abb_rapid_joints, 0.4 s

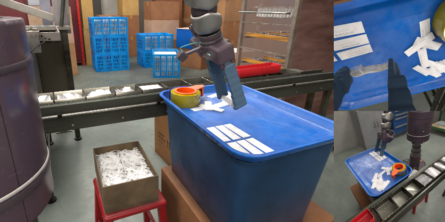R joints 36 19 -1 24 23 2 -9, 561 -373 804, 32 -21 -92, 72 69 10, 80. Torso joints 223. Camera -232 -494 1056, 86 34 -37, 37 -93 1
MoveAbsJ [36.4,19.5,-0.9,23.7,22.6,1.5,-9.4], vmax, fine, tool0;
g_MoveTo 79.9;
Set_torso [222.7];

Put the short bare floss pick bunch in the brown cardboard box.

MoveAbsJ [26.9,17.5,-1.7,27.6,21.6,-1.6,-6.9], vmax, fine, tool0;
g_MoveTo 75.6;
